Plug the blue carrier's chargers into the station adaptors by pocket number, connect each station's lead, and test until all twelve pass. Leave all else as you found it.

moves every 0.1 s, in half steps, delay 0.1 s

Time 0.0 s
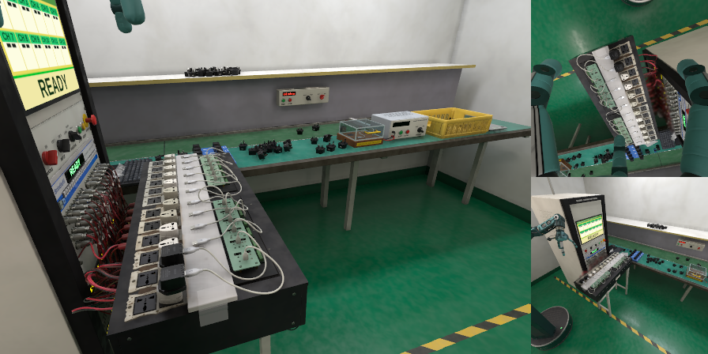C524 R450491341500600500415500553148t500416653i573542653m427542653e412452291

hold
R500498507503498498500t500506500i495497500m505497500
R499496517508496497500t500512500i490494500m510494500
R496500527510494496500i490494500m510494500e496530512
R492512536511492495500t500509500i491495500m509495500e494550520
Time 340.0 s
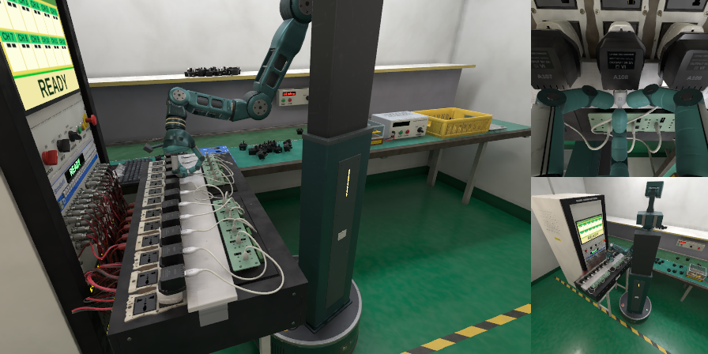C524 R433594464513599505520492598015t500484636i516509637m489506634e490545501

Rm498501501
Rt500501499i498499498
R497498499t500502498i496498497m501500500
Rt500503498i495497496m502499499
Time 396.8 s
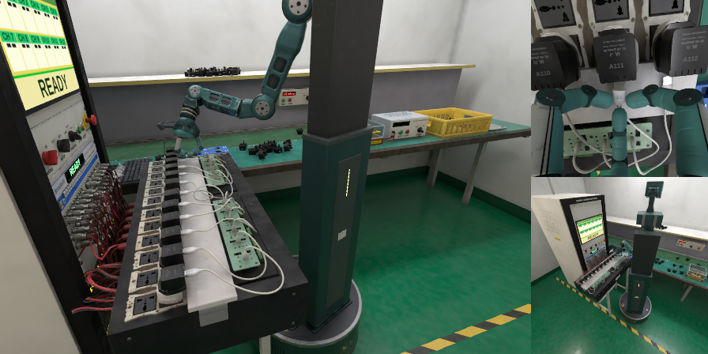C524 R419596511486599500531505595014t500483636i515509636m490506635e497549519

R498502497t500501500i498499499m500500501
R499500498502498496500m499501501
R497498499504496491500
R497498499503494486500
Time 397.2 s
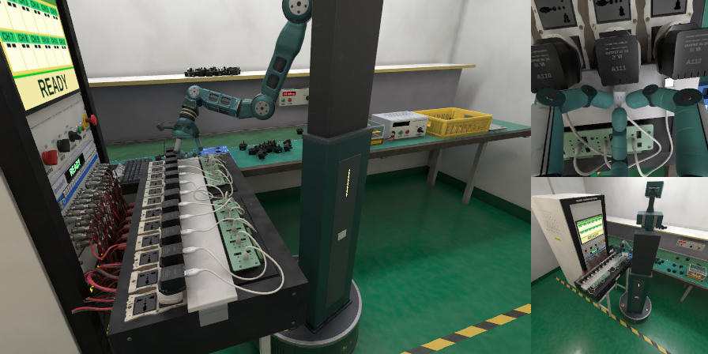C524 R419596511488599500530503595014t500483637i515509636m490506635e495548519

R496496500503492486500i499500499
R497494502504492483500
R497494502504494483500
R497496502505494485500
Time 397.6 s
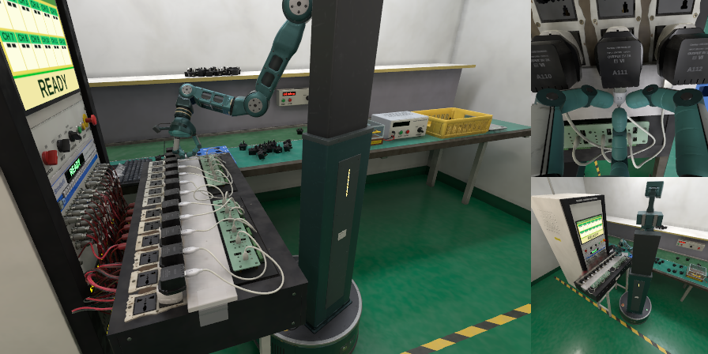C524 R419596511499600502525498597015t500483637i515509636m489506636e488545519

R498496501505492485500
R498494501504492483500i499500500
R497494502505494485500
R497494502502498489500
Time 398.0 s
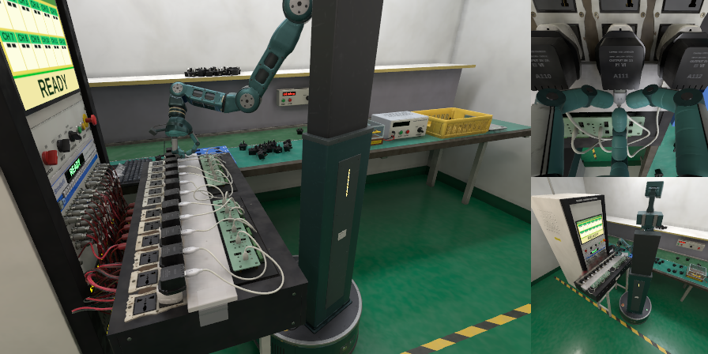C524 R418595512511599506520492598015t500483637i515509636m489506636e481541519

R497496499501500494500
R497496499501500497500
hold
hold
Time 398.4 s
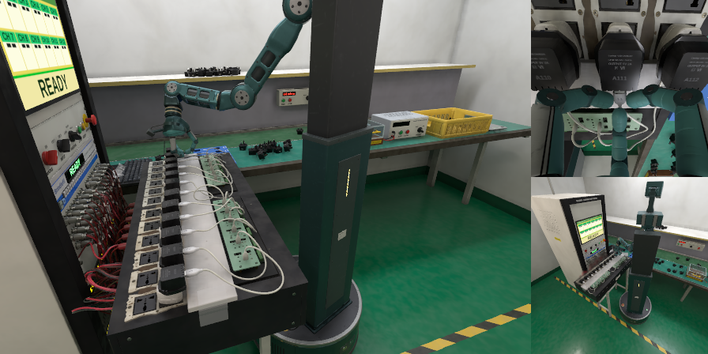C524 R418594512515599507519490598015t500483637i516509637m489506636e478539519

hold
R499498498t500502499i496498498m502499499
R496498498t500503498i494497497m503498498
R493498497t500504498
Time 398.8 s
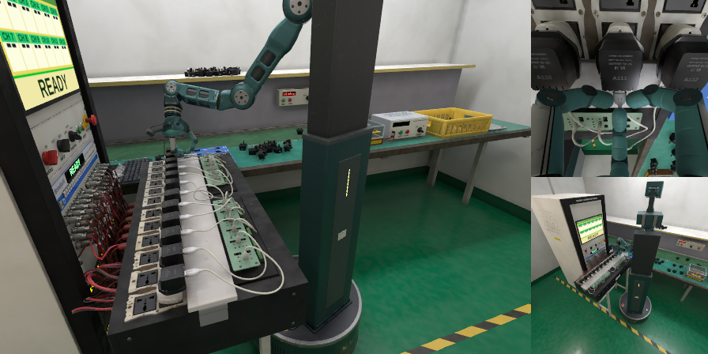C524 R418594512515599507519490598014t500483637i515509637m490506635e478539519

R492498498i495498497
hold
hold
Ri494497496
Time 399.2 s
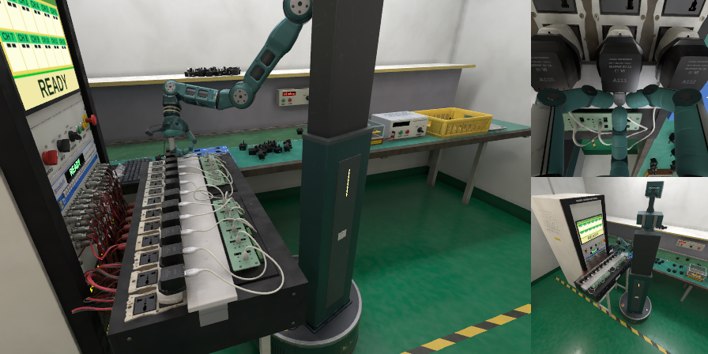C524 R417594511515599507519490598012t500483637i515509637m492505634e477539519

Rt500504497m501499500
Ri494497496
Ri494497496m501499499
hold
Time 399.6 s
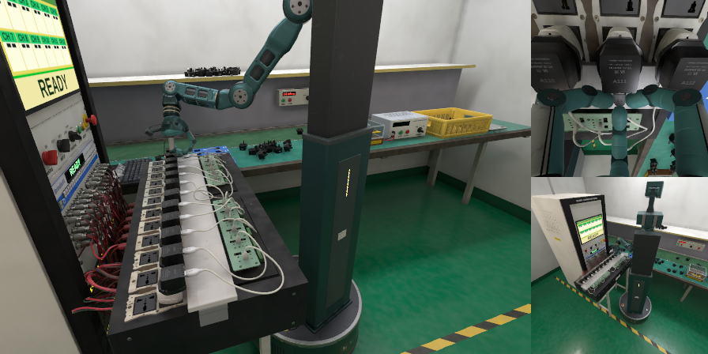C524 R417593511515599507519490598011t500483637i515509637m493504633e477539519

Rt500503498i496498497
R500500500t500501499i498499499m500500501
R504500502t500499500i501500500m499501501
R512504504501502497500i501501500m498501501
R518508505500502493500t500498500i502501500m497501500
R519510504500502493500t500497500i503502500m497502500
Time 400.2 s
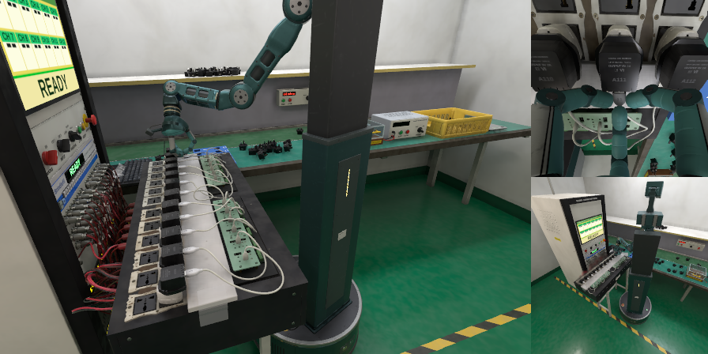C524 R418594512516598507519490598013t500482637i516509637m492505634e478539519

R518508505498504494500m496502500
R512506504i502501500
Rm495503501
Ri499499500m495503502
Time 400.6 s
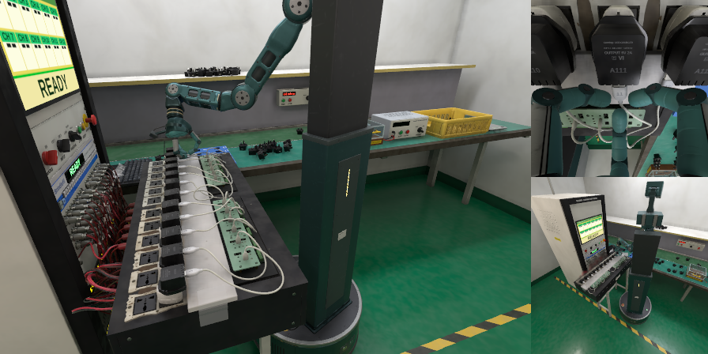C524 R421595513519598506521490597020t500480637i518511637m488507634e479540520

hold
Rt500504500i497498500m501499502
R500502500t500506499i495497499m503498501
R500504500501500497500i495497500
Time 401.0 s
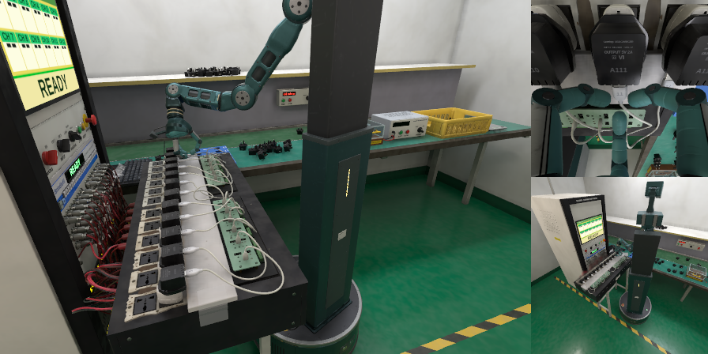C524 R421596513519598506521490597020t500481637i517510637m485509636e479540520

Rt500505500i495497500m504498500
Rt500499500i499500500m501500500
Rt500505496i492495494m508495494
Rt500511492i485492488m515492488
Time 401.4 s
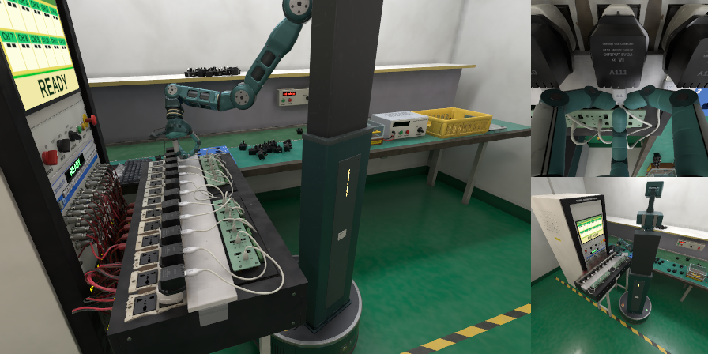C524 R421596513521598506521489597012t500485637i513507637m488507637e479540520

R499496498i485491488m515491488
R494494499
R493492497t500509495i488493491m508495494
R491492496t500507496i490494493m506496496
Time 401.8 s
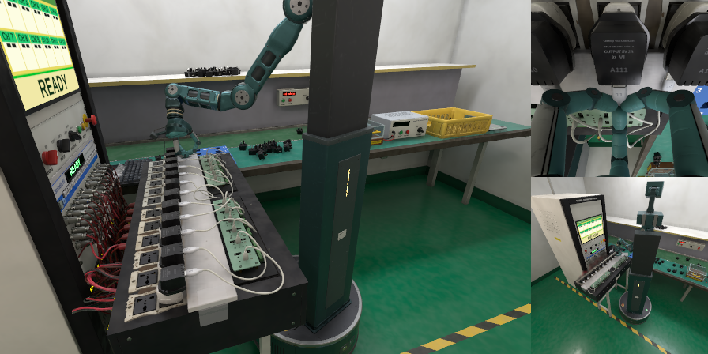C524 R422596513521598506521489597002t500489634i509505634m495503632e478539520

R488492496t500506497i491495495m505497497
R485494495t500505497i493496496m504498498
R482496495t500505498i494497497m502499499
R480496494t500504498i495497497m501499500
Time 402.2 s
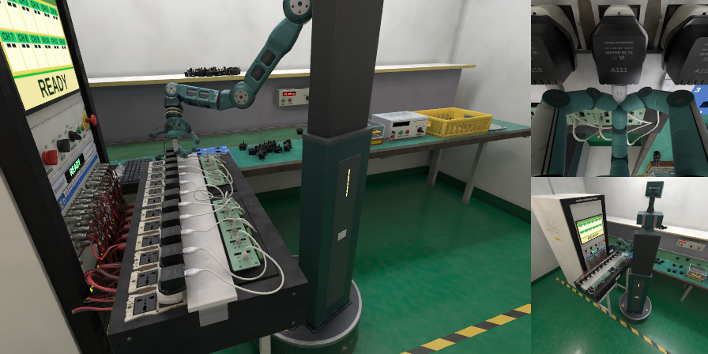C524 R421595512521597506521489597003t500488636i510506636m495503633e477538520

R478496495t500503499i496498498m500500501
R477496493i497498498m499500501
R477496493t500502499
R480496494i498499498m499501501
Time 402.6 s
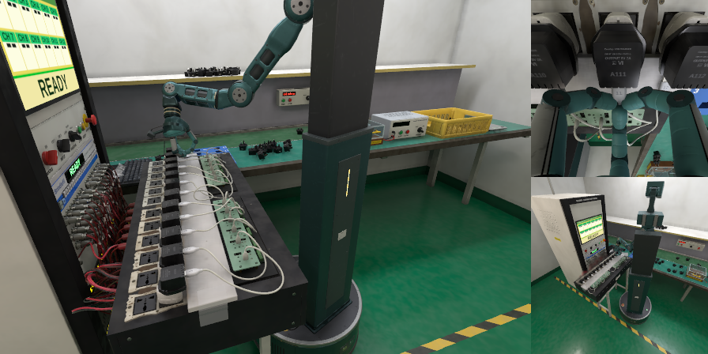C524 R419594512522597506521489597004t500487637i510506637m494503634e475537520

R485498495i498499499
R489500498m499501502
R494500499
R500502500t500502499m498501502
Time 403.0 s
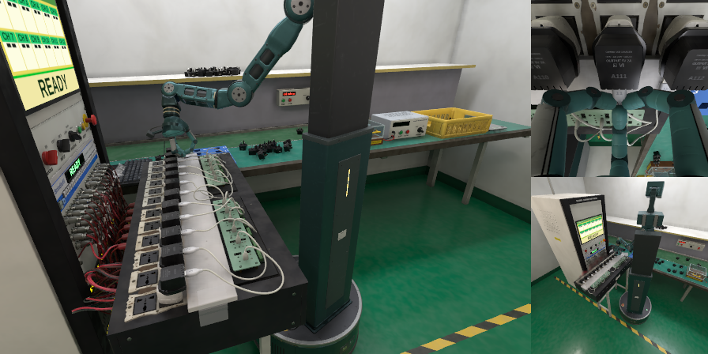C524 R419594512521598506521489597005t500487637i511506637m494503634e476538519

R500502500
Ri498499499
hold
hold
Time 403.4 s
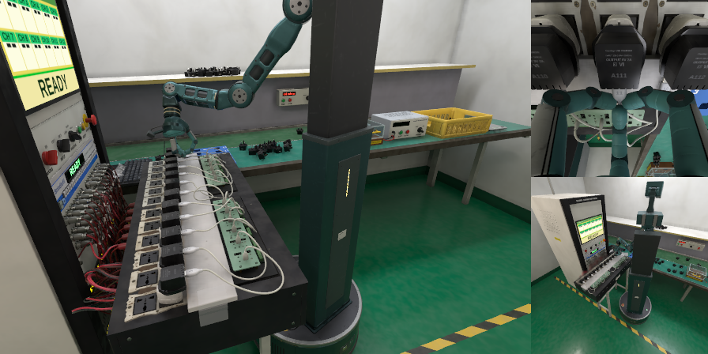C524 R419594512521598506521489597005t500487637i511506637m494503634e477538520

Rt500501499i499499499m497502502
Rt500498499i502501499m494504502
Rt500494499i505503499m490506502
Rt500494499i506503499m490506502
Rt500494500i505503500m491505502
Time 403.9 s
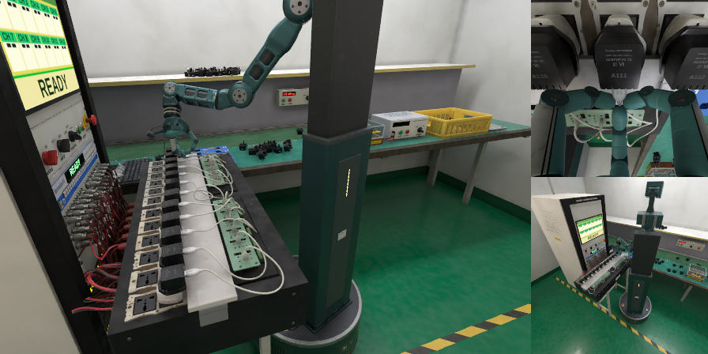C524 R419594512520598506521489597013t500484637i514508637m489507635e477538520

Rt500498500
Rm498501500
hold
hold
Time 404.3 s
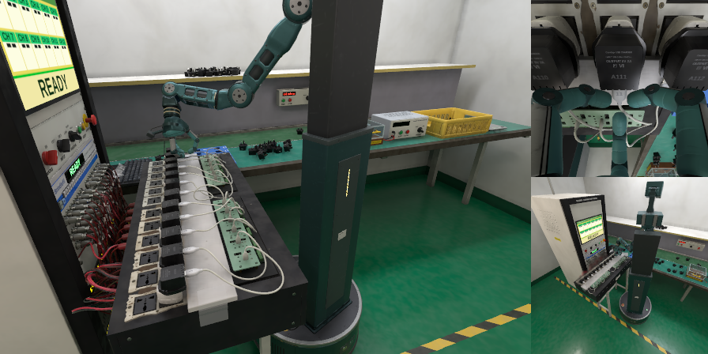C524 R419594512521598506521489597023t500480636i517510637m482510636e477538520

Rm501500500
R501498502
R503494501
R503486505499500503500
R505478508
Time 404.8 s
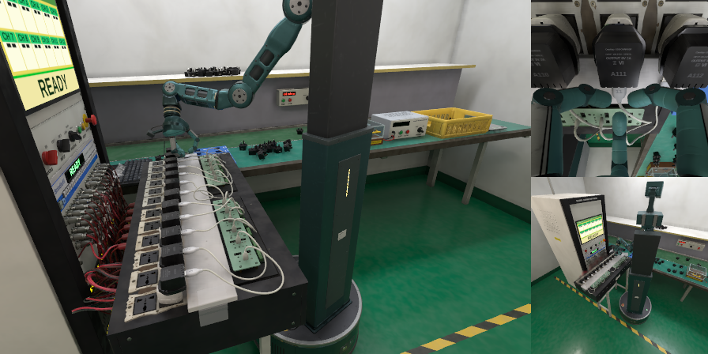C524 R419593512520598506521490597023t500480636i517510637m483510636e477539520

R508476523497500507500
R509482544496500512500
R511490562495500518500
R511498569492500521500
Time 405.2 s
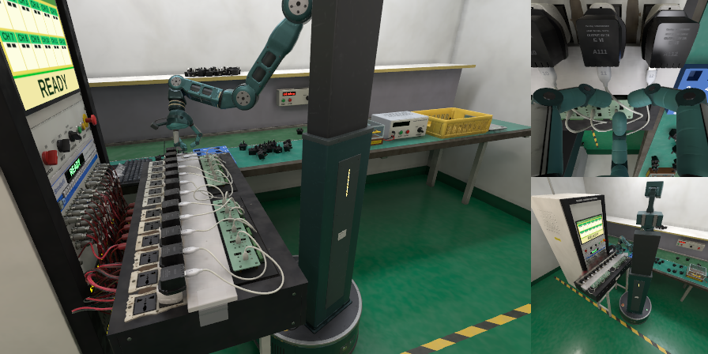C524 R421589520511599503521494598023t500480636i517510637m483510636e482542524

R510500560494500520500
R508500542497500514500
R503500524500500507500
hold
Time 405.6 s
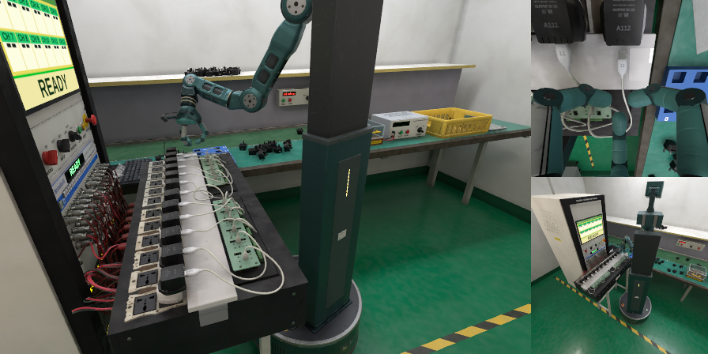C524 R422589530500600500522500598023t500480636i517510637m483510636e488544528

R500502500500500500500
hold
R500500500
R498504501499500498500
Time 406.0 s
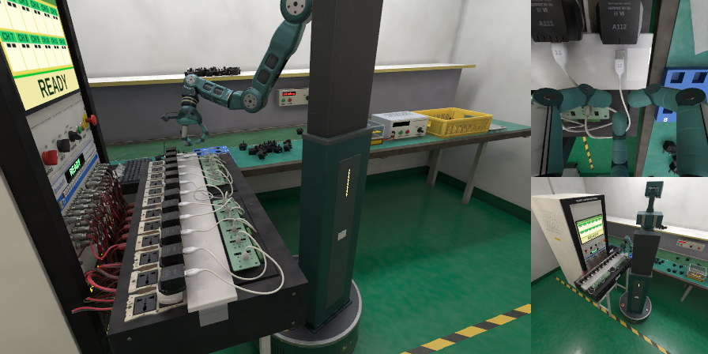C524 R422589530500600500522500598023t500480636i517510637m483510636e488544528

R494510499498500497500
R488522496497500495500
R482534495496500493500
R482538495497500492500
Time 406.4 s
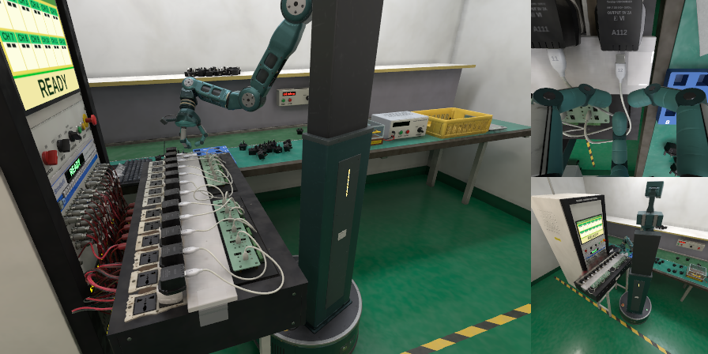C524 R420594529504600498522501598023t500480636i517510637m483510636e485542528

R485534495497500495500
R491528496498500497500
R494524499
R497520499
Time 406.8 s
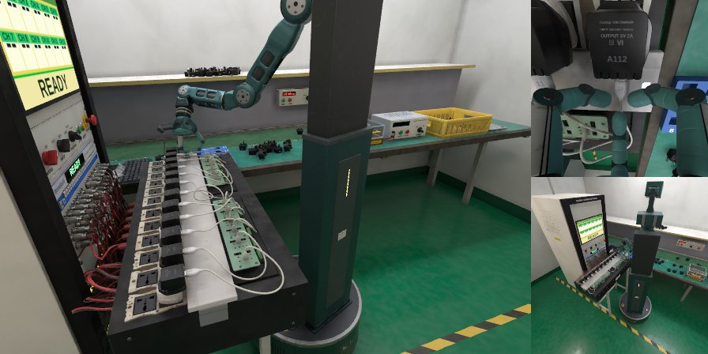C524 R418600529507600497522502598023t500480636i517510637m483510636e481540529

R499514498
R499508498
hold
R500502500
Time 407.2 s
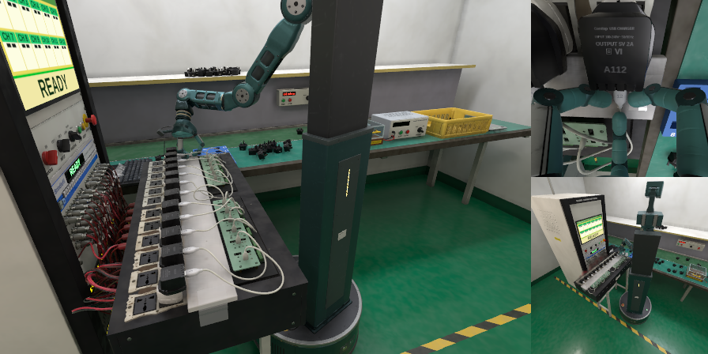C524 R418602529507600496522502598023t500481636i517510637m483510636e480539529

hold
hold
Rt500503500i497498500m502499500
Rt500501499i498499498m502499499
Rt500503498i496498497m504498498
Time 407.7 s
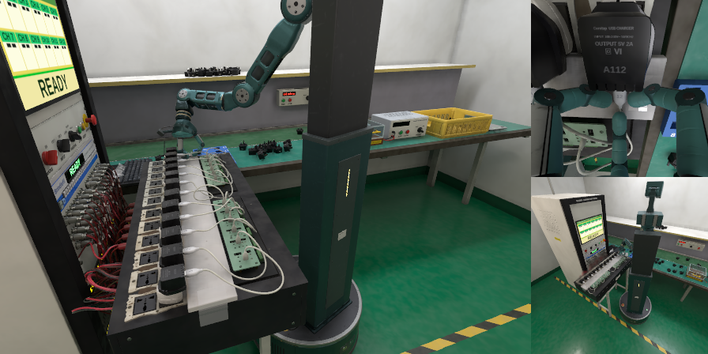C524 R418602529507600496522502598020t500482636i516509637m484509636e480539529

Rt500502499i497498498
Ri498499499m502499499
Rt500501500
hold
